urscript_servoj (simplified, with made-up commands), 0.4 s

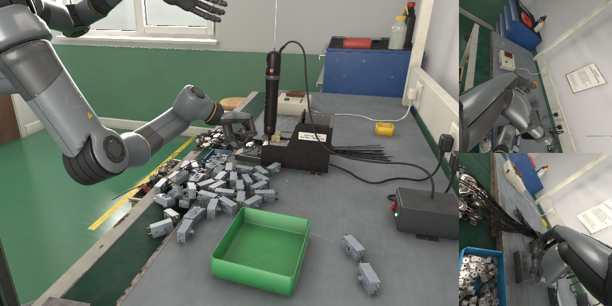R joints 17 19 -43 90 -27 -60 48, 622 -107 36, 34 -28 -90, 94 15 31, 0, tips 18 36 107, 24 52 109, 6 44 65, -13 42 58. L joints 46 62 -22 119 -124 56 -48, 578 36 431, 39 -91 -18, -82 -42 39, 96, tips 17 13 122, 29 -106 123, 6 -107 125, -18 -107 121. Torso joints 651. Camera 112 -948 431, 43 81 -39, 88 -47 0
right: servoj([0.3043, 0.3356, -0.7528, 1.5762, -0.4688, -1.0481, 0.8436])
right: rq_move(255)
right: set_thumb([0.018, 0.036, 0.107])
right: set_index([0.024, 0.052, 0.109])
right: set_middle([0.006, 0.044, 0.065])
right: set_ring([-0.013, 0.042, 0.058])
left: servoj([0.7944, 1.0749, -0.3836, 2.0764, -2.1560, 0.9748, -0.8455])
left: rq_move(0)
left: set_thumb([0.017, 0.013, 0.122])
left: set_index([0.029, -0.106, 0.123])
left: set_middle([0.006, -0.107, 0.125])
left: set_ring([-0.018, -0.107, 0.121])
set_torso([0.651])

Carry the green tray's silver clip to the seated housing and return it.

right: servoj([0.3048, 0.3350, -0.7509, 1.5924, -0.4636, -1.0625, 0.8328])
right: set_thumb([0.019, 0.041, 0.105])
right: set_index([0.024, 0.049, 0.107])
